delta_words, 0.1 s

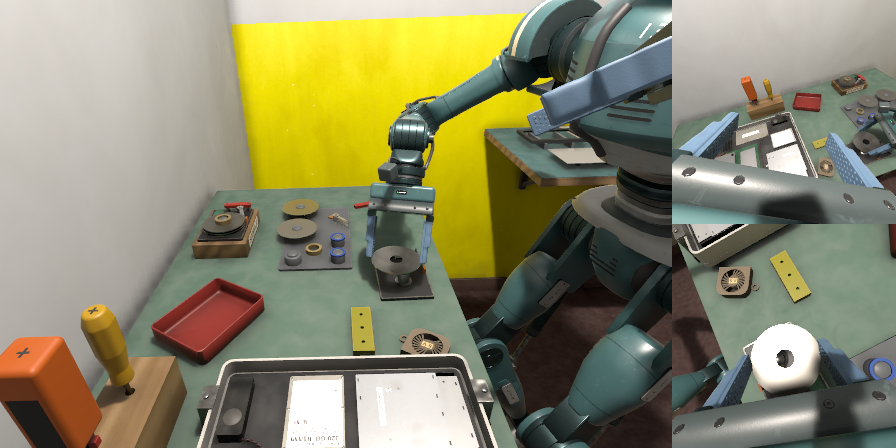R 94 396 595, -14 86 -49, -96 0 27, 83. L 162 80 306, -87 46 18, 35 33 87, 110. Base. Camera 461, -2 49 87, 100 3 0

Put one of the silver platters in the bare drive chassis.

R right 13 down 8 near 4 ccw 2 close 10
